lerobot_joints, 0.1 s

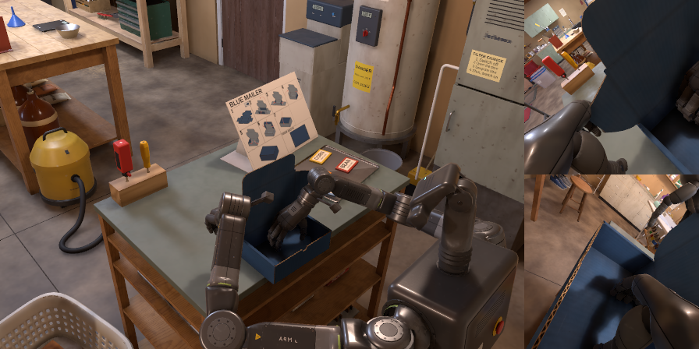R joints 74 25 -52 90 79 -80 -23, 537 -32 877, 4 -1 -100, 23 97 0, 79, tips 14 1 124, 21 95 126, 4 95 125, -13 97 122, -28 97 106. L joints 92 42 -61 94 70 -79 33, 593 166 985, 0 -11 -99, -96 29 -3, 50, tips 15 -14 124, 21 -79 125, 4 -80 125, -13 -80 122, -28 -82 109. Torso joints 193. Base. Camera -187 827 1874, 59 -59 -55, -70 -71 2
{"right_j1.pos": 74.5, "right_j2.pos": 24.7, "right_j3.pos": -52.5, "right_j4.pos": 89.9, "right_j5.pos": 78.5, "right_j6.pos": -79.6, "right_j7.pos": -23.1, "right_grip.pos": 82, "right_thumb_x.pos": 13.7, "right_thumb_y.pos": 0.6, "right_thumb_z.pos": 124.4, "right_index_x.pos": 20.8, "right_index_y.pos": 94.6, "right_index_z.pos": 125.6, "right_middle_x.pos": 4.5, "right_middle_y.pos": 94.5, "right_middle_z.pos": 124.9, "right_ring_x.pos": -12.8, "right_ring_y.pos": 96.8, "right_ring_z.pos": 121.8, "right_little_x.pos": -27.9, "right_little_y.pos": 97.3, "right_little_z.pos": 106.0, "left_j1.pos": 92.2, "left_j2.pos": 42.1, "left_j3.pos": -60.8, "left_j4.pos": 94.3, "left_j5.pos": 70.5, "left_j6.pos": -79.2, "left_j7.pos": 33.1, "left_grip.pos": 52, "left_thumb_x.pos": 14.9, "left_thumb_y.pos": -14.4, "left_thumb_z.pos": 124.0, "left_index_x.pos": 21.0, "left_index_y.pos": -79.4, "left_index_z.pos": 125.3, "left_middle_x.pos": 4.1, "left_middle_y.pos": -79.7, "left_middle_z.pos": 124.9, "left_ring_x.pos": -12.6, "left_ring_y.pos": -79.7, "left_ring_z.pos": 121.8, "left_little_x.pos": -27.8, "left_little_y.pos": -81.7, "left_little_z.pos": 109.1, "t1.pos": 192.6, "forward.pos": 0.0, "left.pos": 0.0, "turn_left.pos": 0.0}

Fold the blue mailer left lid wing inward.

{"right_j1.pos": 73.9, "right_j2.pos": 24.6, "right_j3.pos": -53.5, "right_j4.pos": 89.3, "right_j5.pos": 77.8, "right_j6.pos": -79.8, "right_j7.pos": -23.3, "right_grip.pos": 86, "right_thumb_x.pos": 14.6, "right_thumb_y.pos": -0.9, "right_thumb_z.pos": 124.3, "right_index_x.pos": 20.7, "right_index_y.pos": 95.6, "right_index_z.pos": 125.6, "right_middle_x.pos": 4.3, "right_middle_y.pos": 96.4, "right_middle_z.pos": 125.7, "right_ring_x.pos": -12.8, "right_ring_y.pos": 96.9, "right_ring_z.pos": 121.7, "right_little_x.pos": -27.9, "right_little_y.pos": 97.4, "right_little_z.pos": 106.4, "left_j1.pos": 91.8, "left_j2.pos": 43.5, "left_j3.pos": -60.4, "left_j4.pos": 98.1, "left_j5.pos": 70.7, "left_j6.pos": -80.2, "left_j7.pos": 35.3, "left_grip.pos": 53, "left_thumb_x.pos": 14.9, "left_thumb_y.pos": -14.3, "left_thumb_z.pos": 124.0, "left_index_x.pos": 21.1, "left_index_y.pos": -79.7, "left_index_z.pos": 125.1, "left_middle_x.pos": 4.0, "left_middle_y.pos": -79.8, "left_middle_z.pos": 124.8, "left_ring_x.pos": -12.6, "left_ring_y.pos": -79.9, "left_ring_z.pos": 121.8, "left_little_x.pos": -27.8, "left_little_y.pos": -81.8, "left_little_z.pos": 109.1, "t1.pos": 191.9, "forward.pos": 0.0, "left.pos": 0.0, "turn_left.pos": 0.0}
